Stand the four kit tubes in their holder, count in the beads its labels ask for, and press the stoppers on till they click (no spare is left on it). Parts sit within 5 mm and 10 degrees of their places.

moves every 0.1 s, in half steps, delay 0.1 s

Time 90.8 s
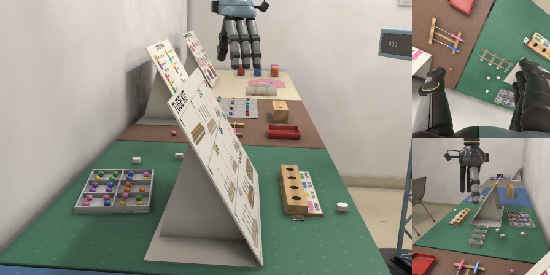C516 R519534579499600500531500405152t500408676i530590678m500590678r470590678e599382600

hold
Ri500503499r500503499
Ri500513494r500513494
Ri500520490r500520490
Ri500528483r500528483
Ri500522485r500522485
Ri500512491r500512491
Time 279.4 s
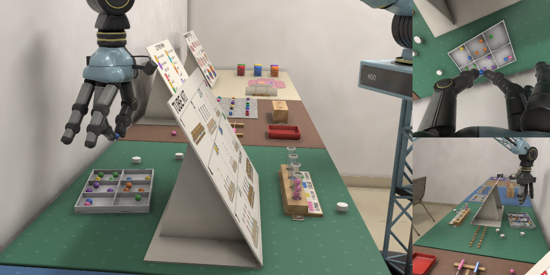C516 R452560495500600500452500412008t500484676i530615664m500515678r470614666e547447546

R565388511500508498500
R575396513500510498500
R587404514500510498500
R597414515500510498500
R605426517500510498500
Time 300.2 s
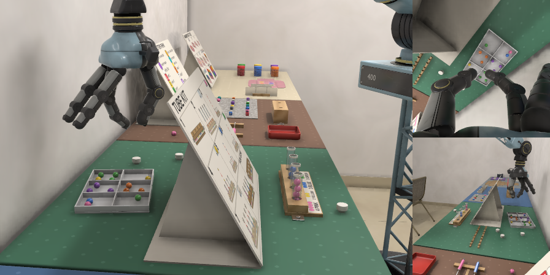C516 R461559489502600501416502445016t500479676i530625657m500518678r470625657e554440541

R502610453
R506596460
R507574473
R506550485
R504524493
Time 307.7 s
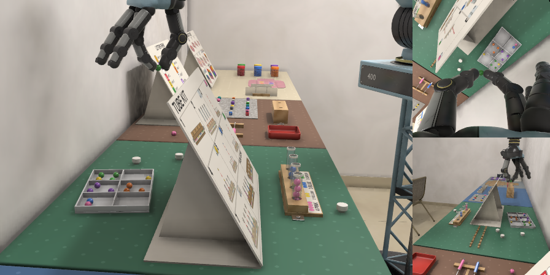C516 R476526507500600500418500442008t500483676i530617664m500515678r470616663e571417553

R610462555500490498500
R618478549500490498500
R621492543500490498500
R625508536500490498500
R626520530500492498500
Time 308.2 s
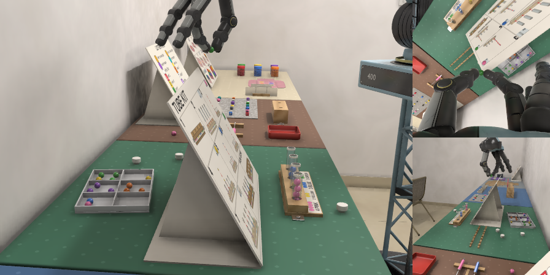C516 R505519520499600499424499435008t500483676i530617664m500515678r470616663e597398564

R625532522500494498500
R620544514
R613560504
R604574498
R589588490
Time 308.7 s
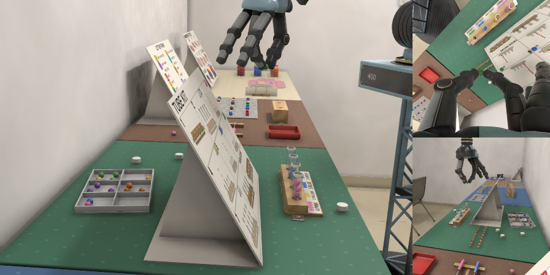C516 R534528524499600499427499432008t500483676i530617664m500515678r470616663e617390567

R573600482
R549612477
R529618476t500502499i500499501r500499501
R513610483m500498499
R505592489t500501500i500508493m500500501r500509493
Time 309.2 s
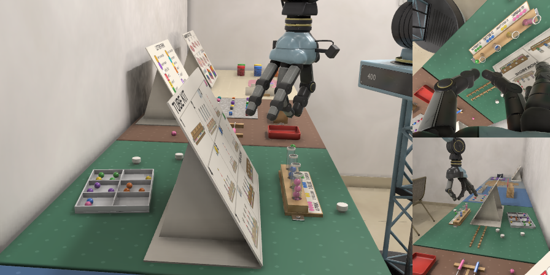C516 R551559519500600500426500432002t500485675i530616664m500511677r470616664e607394560

R500552494t500504501m500497501r500509493
hold
Rt500504500m500496500
Ri500500501m500496499r500499500
Rt500503499i500497503m500495498r500498502
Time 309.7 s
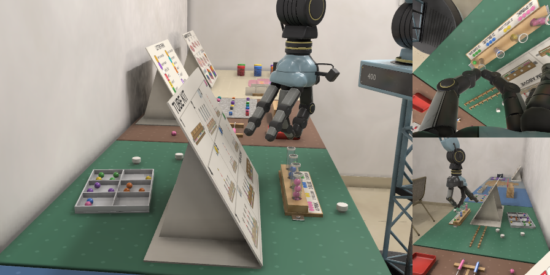C516 R552568517500600500426500432000t500488676i530624657m500509679r470624657e597399555

R500500500500496500500t500502499m500496498
R501500502500486500500t500499499i500498501m500501499
R503502505500472500500t500494500i500502499m500507500r500501499
R504502507500454500500t500491500i500503497m500510500r500502498
R504502507502438500500
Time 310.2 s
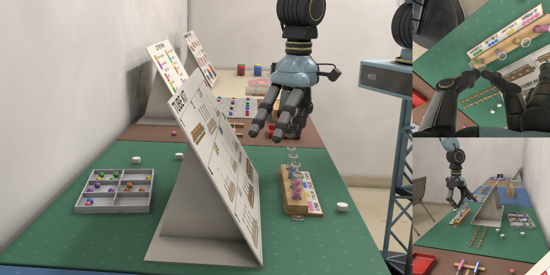C516 R552569518500600500437500422003t500486676i530622659m500512678r470623659e596399556

R504502507502430500500i500502499
R504502507502426500500r500503497
R502502507500426500500
R503502505500426500500
R503502505502426500500
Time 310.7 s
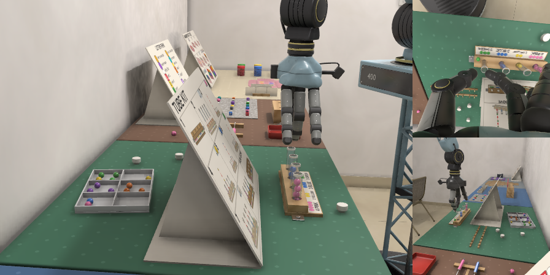C516 R553569520499600501492501400016t500479676i530625657m500519678r470622659e594400561

R505502505502426500500
R502502507502426500500
R502502507502426500500
R504504507502428500500
R504504507502436499500
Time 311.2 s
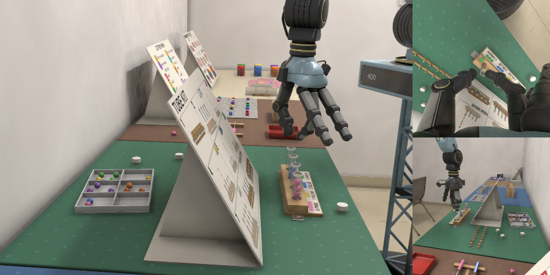C516 R554570521497600502563503422016t500479676i530625657m500519678r470622659e590401567

R503508505502454499500
R501512504500472500500
R502518500500488500500
R501524502500496500500
R500538500
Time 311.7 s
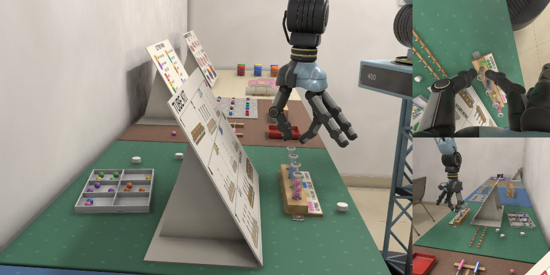C516 R554573522497600502584503445016t500479676i530625657m500519678r470622659e587403570

R500544500
R500536500
R500522500
hold
R500502500
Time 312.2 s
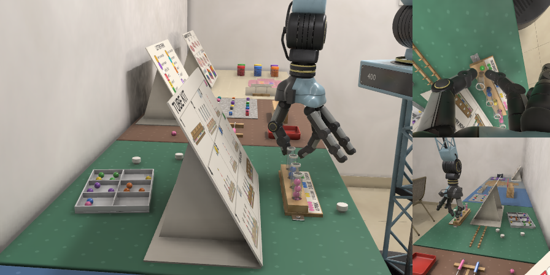C516 R554582522497600502584503446016t500479676i530625657m500519678r470622659e580407564

hold
hold
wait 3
R502508499
R502518499
R502522499
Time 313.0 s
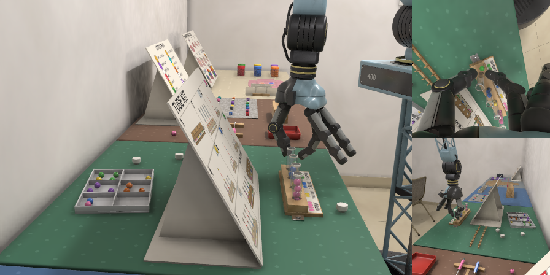C516 R555583522497600502584503446016t500479676i530625657m500519678r470622659e580408563

R500520498
R500512498
hold
hold
hold
R500502500
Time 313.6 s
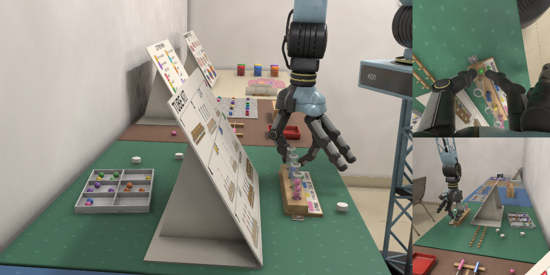C516 R555587522497600502584503446016t500479676i530625657m500519678r470622659e577410559

hold
R500504500
R500504500
R500506500
hold
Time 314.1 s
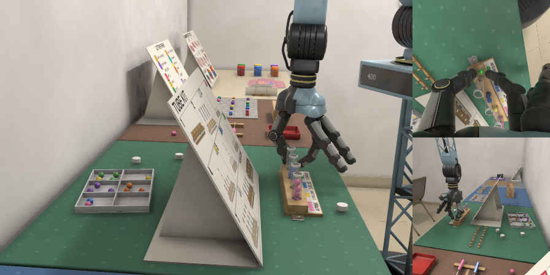C516 R555587522497600502584503446016t500479676i530625657m500519678r470622659e577411559

R500504500
R500504500
R500506500
R500500500
hold
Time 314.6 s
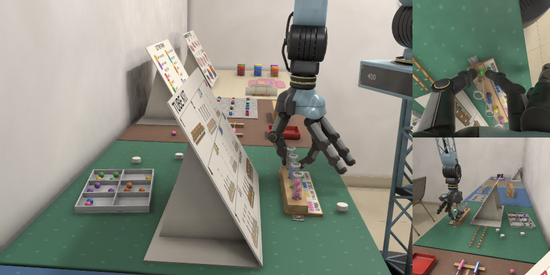C516 R555588522497600502584504446015t500480676i530625657m500519678r470622659e576411558

hold
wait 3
R502502500t500503500m500497500r500503498
Rt500505500m500495500
Rm500495500
Rt500506500m500495500
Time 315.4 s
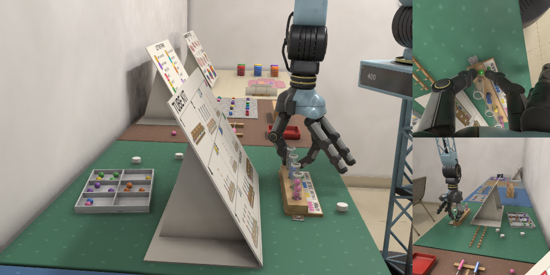C516 R555588522497600502584504446012t500481676i530625657m500516678r470623658e577411558

Rt500501499m500498499
Rt500502499i500497502m500497498r500497503
R502504500i500496504r500494505
Rt500503499i500494505m500496499r500493506
Ri500494505
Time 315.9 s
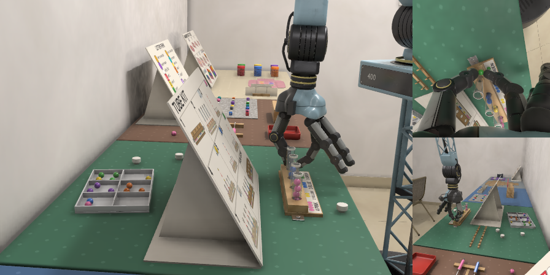C516 R555588522497600502584504446009t500482676i530622659m500515678r470622659e577411558

hold
Ri500497502r500498502
hold
hold
R502500500r500502498
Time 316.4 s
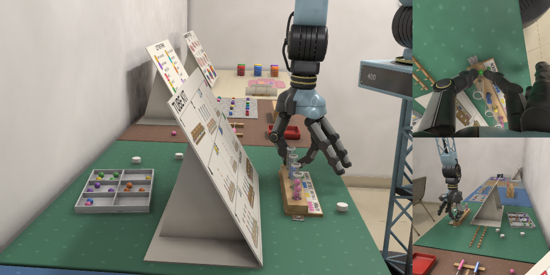C516 R555588522497600502584504446009t500482676i530616664m500514678r470617663e577411558

hold
R500498502
R500496502t500503499r500499501
R500494500r500497502
R500492500
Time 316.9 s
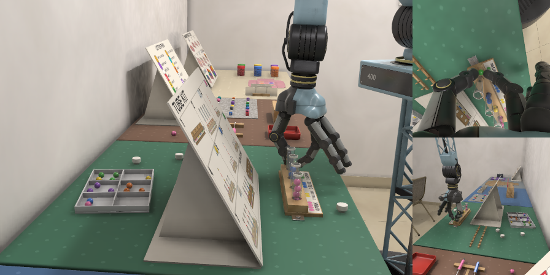C516 R555588522497600502584504446008t500482676i530616664m500514678r470619662e577411558

R500480500r500499500
R500468500r500499500
R500454500
R498446500499502498500
R494446492
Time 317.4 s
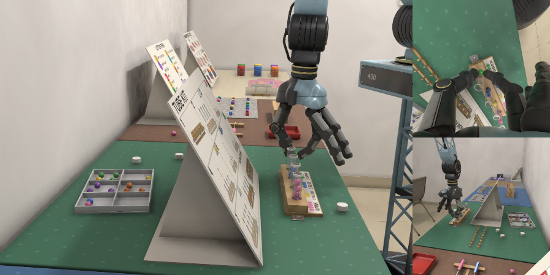C516 R555581522497600502584504446008t500482676i530616664m500514678r470615664e581407564

R488456482497500495500
R484478475
R483496477499500496500
R489502485
hold
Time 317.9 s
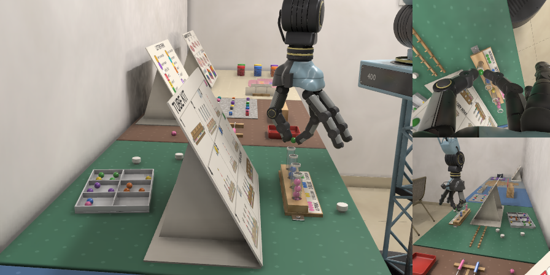C516 R552572518500600500584500445008t500482676i530616664m500514678r470615664e583405571

hold
hold
R500502500
hold
hold
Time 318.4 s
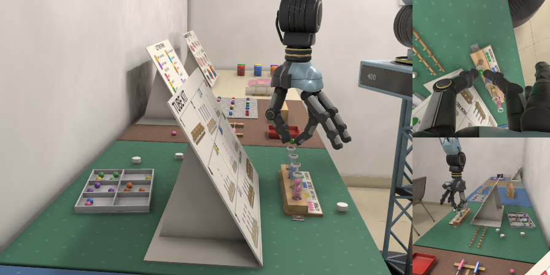C516 R552572517500600500584500445008t500482676i530616664m500514678r470615664e583405571

hold
R498502501
R498506501
R498510500
R500510500t500502500m500497499
R500508500t500501500m500499500
R500506500t500499500m500501500
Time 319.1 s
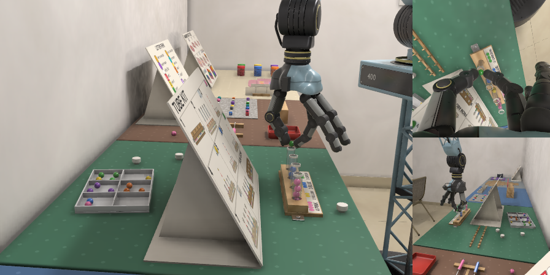C516 R551574517500600500584500445008t500482676i530616664m500514678r470615664e581406570

hold
Rt500499500m500501500
R500500500t500498500m500501500
Rt500497500m500503500
Rt500498500i500503498r500504498
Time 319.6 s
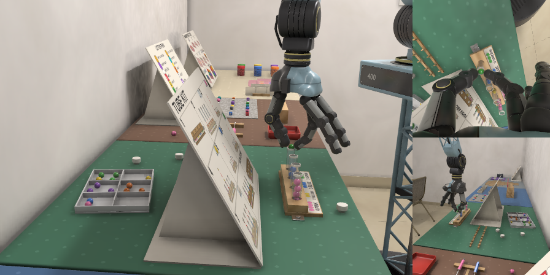C516 R551575517500600500584500445011t500481676i530616664m500516679r470615664e581407569

Ri500506495r500507495
Ri500507495r500507495
Ri500505496r500505496
Ri500503497r500503497
R500498500
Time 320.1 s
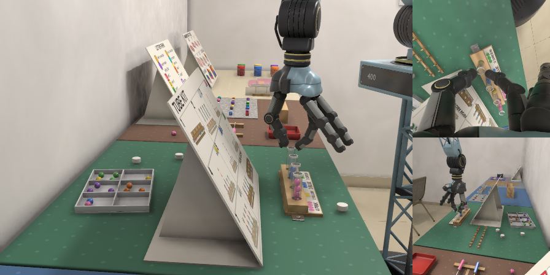C516 R551575517500600500584500445016t500479676i530623658m500519679r470623659e581407569

R500486500i500501499r500502498
R497470503r500503497
R481452516r500503497
R461440531r500505496
R438442550m500500499
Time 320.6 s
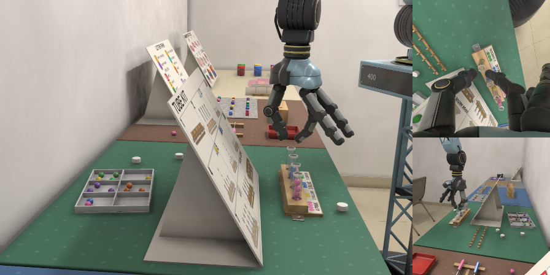C516 R551571518500600500584500445016t500479676i530624657m500519679r470621660e585404573

R423452567r500505496
R412464577r500504497
R409474580r500501498
R405484579500500500500
R402490576r500501499
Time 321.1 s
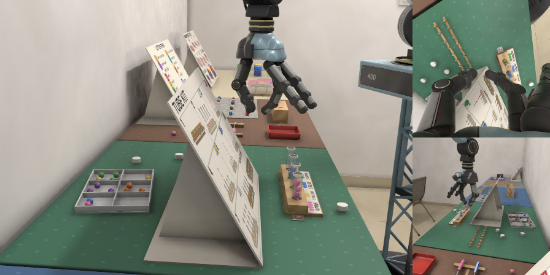C516 R532558534500600500584500445016t500479676i530624657m500518678r470625657e588402588

R399496571r500505496
R396502566r500505496
R391510555r500502498
R386516541
R383524522501498502500r500501499
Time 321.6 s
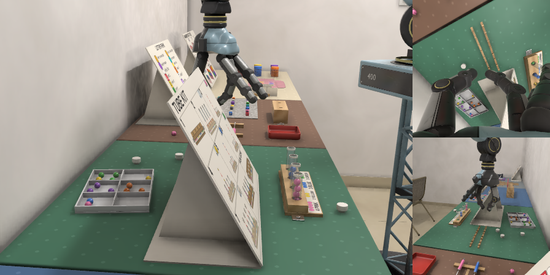C516 R506556553501600500584499445016t500479676i530624657m500518678r470625657e577411600

R384532503
R386538477e420576490
R391542458
R400544439
R410544425
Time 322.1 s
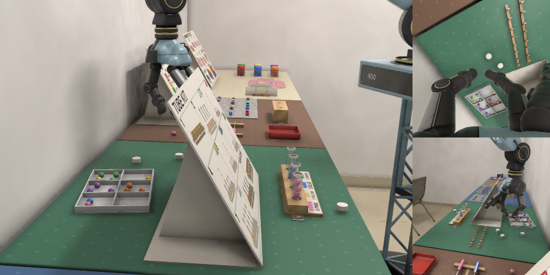C516 R473565554501600500584499446016t500479676i530624657m500518678r470623658e556431600

R419542413
R425542406
R433542400
R439542398501498504500
R447540402
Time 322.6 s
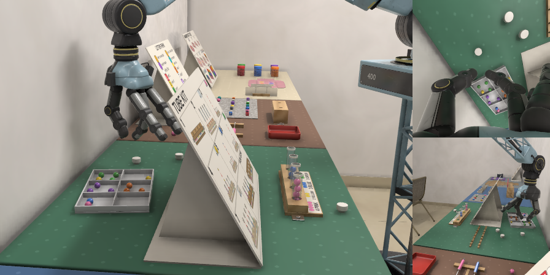C516 R451576532501600500584499446016t500479676i530624657m500518678r470623658e539453583

R457536410
R470528432
R483520454
R491510477
R499504489
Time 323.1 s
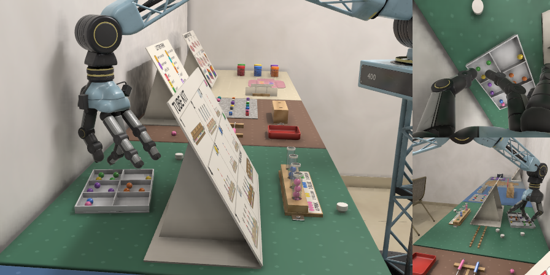C516 R441584513500600501585500447016t500479676i530624657m500518678r470623658e533470567

hold
hold
hold
hold
hold
R502512500
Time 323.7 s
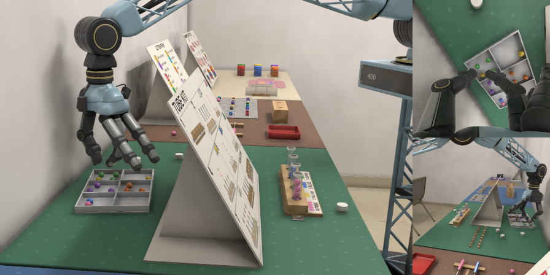C516 R441585512499600501585501447016t500479676i530624657m500518678r470623658e532470566

R502524500
R502526500
R500518500
R502508499
R505502495
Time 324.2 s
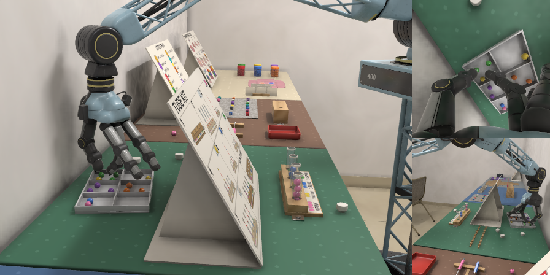C516 R441590512499600501585501447016t500479676i530624657m500518678r470623658e532473566

R508498494
R510498494
R509500496
R509500496
R507500496
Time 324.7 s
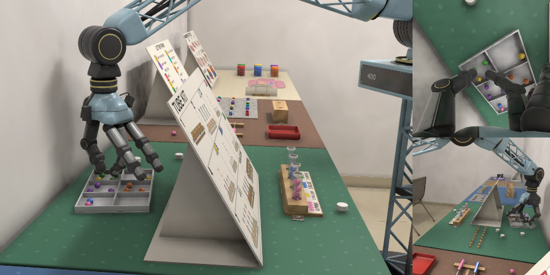C516 R443590511499600501585501447016t500479676i530624657m500518678r470623658e532471566

R507500496t500500499
R507500496
hold
R500498498
R498494501
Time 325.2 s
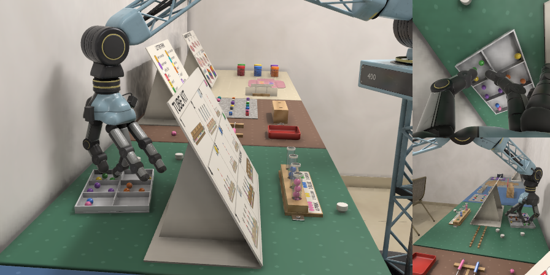C516 R444590510499600501585501447016t500479675i530624657m500518678r470623658e533470566

R493492504
R490492506
R495496505
hold
hold
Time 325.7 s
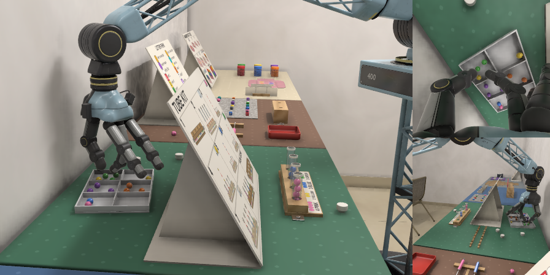C516 R443588511499600501585501447016t500479675i530624657m500518678r470623658e533470566

hold
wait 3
R493508504
R487516509
R489520510
R495516503t500501500m500499500r500501499
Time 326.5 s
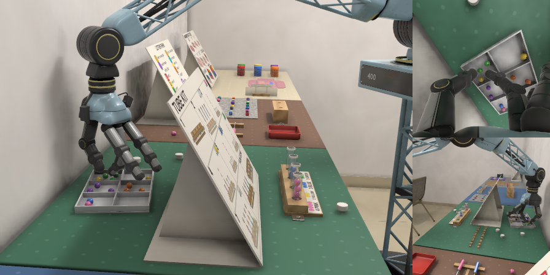C516 R441591512500600501585501447016t500479675i530624657m500518678r470623658e532472566

R500512500t500504500m500496500
R500510500
Rt500504500m500496500
Rt500504500m500496500
Rt500499500m500499500
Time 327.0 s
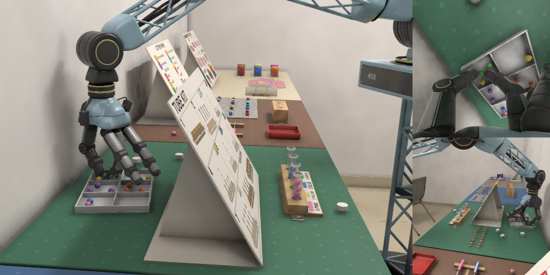C516 R441593512499600501585501447009t500483676i530624657m500515678r470623659e531474566

Rt500501500i500498502m500497499r500501499
Ri500495504r500499501
Rt500502500i500494505m500497499r500498501
Ri500494505r500498501
hold
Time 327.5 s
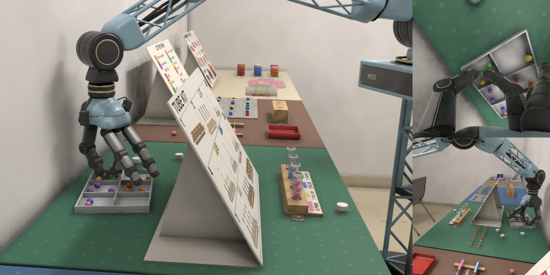C516 R441593512499600501585501447008t500483676i530620661m500515678r470621661e531474566

Rt500502499i500497502r500496503
hold
hold
hold
R500500500
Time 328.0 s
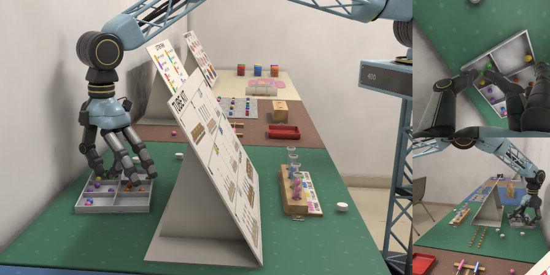C516 R441593512499600501585501447008t500483676i530615664m500515678r470616664e531474566

R500498500
R500496500
R500494500
R500494500
R502492500
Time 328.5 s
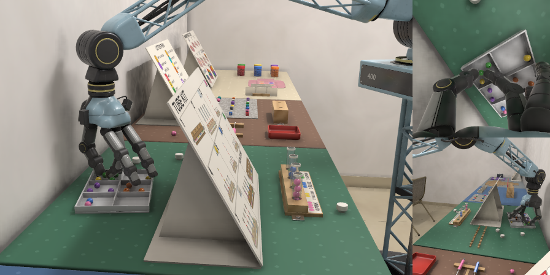C516 R441592512499600501585501447008t500483676i530616664m500515678r470616664e531474566

R501482502
R504468509
R516458535e511458538
R529452563
R542448585
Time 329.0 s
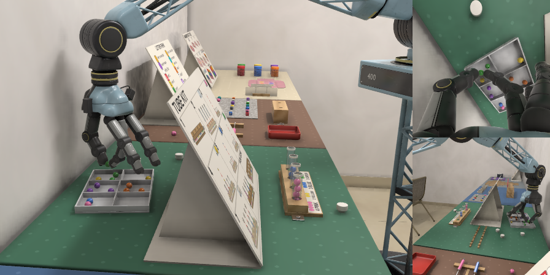C516 R443585517499600501585501447008t500483676i530616664m500515678r470616664e533468569

R552446594
R562450596
R568452596
R576456590
R584458583
